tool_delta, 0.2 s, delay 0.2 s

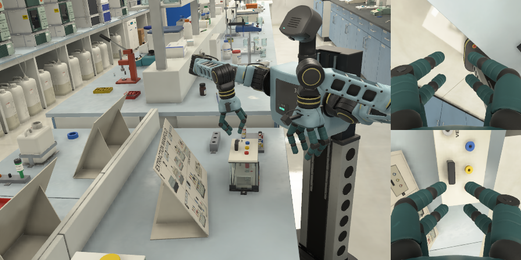R 110 568 1326, 16 99 -2, 97 -16 -18, 23, tips 19 -20 131, 19 20 131, -19 19 131, -19 -19 131. L 275 481 937, 0 100 0, -50 0 86, 30, tips 19 23 131, 19 -23 131, -19 -23 131, -19 23 131. Base. Camera 798, -3 39 92, 100 7 0

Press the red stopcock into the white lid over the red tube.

R502498500500500500499t500500500i500500500m500500500r500500500 L500503499500500500501t500500500i500500500m500500500r500500500 B497519488
